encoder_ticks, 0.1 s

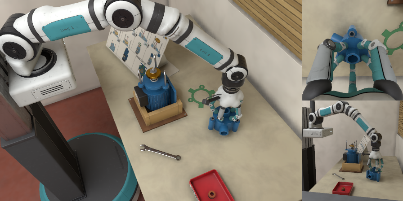R joints 25 69 62 0 49 -60, 671 -289 81, 0 0 -100, 82 57 0, 50, tips 0 -33 147, 31 -10 147, 20 27 147, -20 27 147, -32 -10 147. Torso joints 750. Base. Camera 230 -786 973, 17 60 -78, 93 -37 -8
2336,2829,2755,2047,2609,1363,50,0,-33,147,31,-10,147,20,27,147,-20,27,147,-32,-10,147,750,0,0,2048

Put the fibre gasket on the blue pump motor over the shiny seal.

2337,2820,2760,2047,2612,1363,50,0,-33,146,32,-10,147,19,27,147,-20,28,146,-31,-10,147,750,0,0,2048
